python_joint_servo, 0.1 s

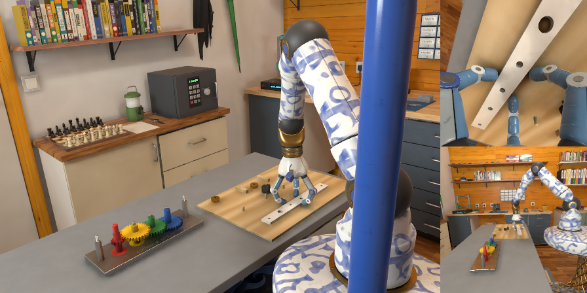R joints 1 37 -19 109 15 40 -46, 456 -130 12, -5 -1 -100, 96 29 -6, 53, tips 0 -35 136, 30 17 136, -30 17 136. Torso joints 506. Base. Camera -392 524 573, 85 -41 -33, -46 -89 -7
arm.servo_j([0.024, 0.654, -0.334, 1.901, 0.266, 0.694, -0.806])
arm.gripper.move(0.053)
arm.move_thumb(0.000, -0.035, 0.136)
arm.move_index(0.030, 0.017, 0.136)
arm.move_middle(-0.030, 0.017, 0.136)
torso.move(0.506)
base.move(0.000, 0.000, 0.000)

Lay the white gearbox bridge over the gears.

arm.servo_j([0.028, 0.667, -0.328, 1.901, 0.270, 0.682, -0.808])
arm.gripper.move(0.044)
arm.move_thumb(0.000, -0.030, 0.132)
arm.move_index(0.026, 0.015, 0.133)
arm.move_middle(-0.026, 0.015, 0.133)
